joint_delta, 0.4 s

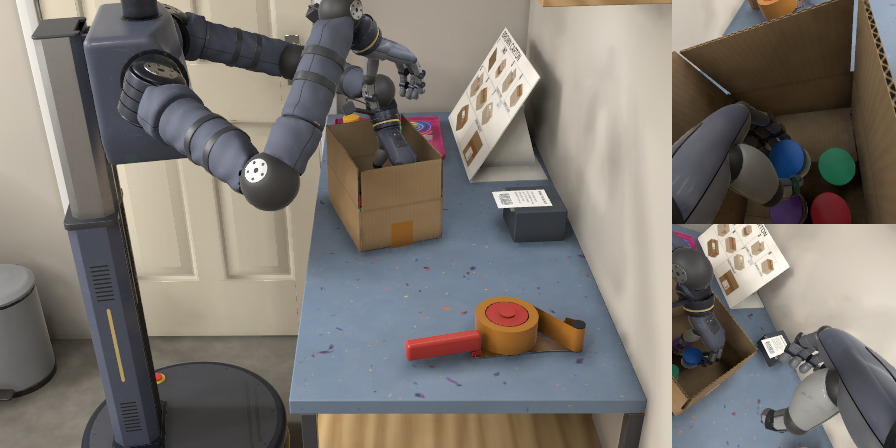R joints 66 55 -28 115 79 -94 17, 501 -250 362, 8 4 -100, 87 49 9, 60, tips 15 9 125, 21 84 125, 4 84 125, -12 85 121, -27 87 109. L joints 68 12 -78 79 76 -62 8, 523 -90 83, -25 0 -97, -52 84 14, 39, tips 15 -21 124, 21 -75 125, 4 -74 125, -12 -69 121, -28 -71 110. Torso joints 734. Base. Camera 209 -1649 889, 11 87 -49, 99 -15 -4

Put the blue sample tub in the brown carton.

R500500500500500500500501t500500500i500500500m500500501r500499500 L464493489472479534477485t501481496i499513498m500507499l500499500 B500500500
